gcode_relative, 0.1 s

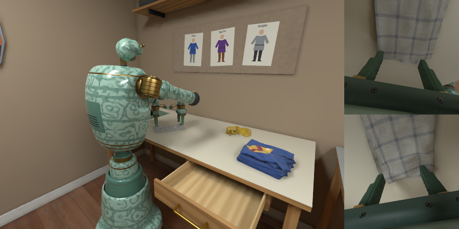R 530 -66 855, 1 3 -100, 48 88 3, 69. L 364 60 856, 0 -2 -100, -62 -79 1, 69. Base. Camera -505 -886 1320, 72 63 -29, 66 -75 -1

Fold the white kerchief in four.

T1 G91 G1 X-5.5 Y0.1 Z2.1 A0.6 B0.2 C-3.6 S68.7
T2 G91 G1 X5.6 Y-0.4 Z1.6 A-0.9 B0.0 C-3.7 S68.9
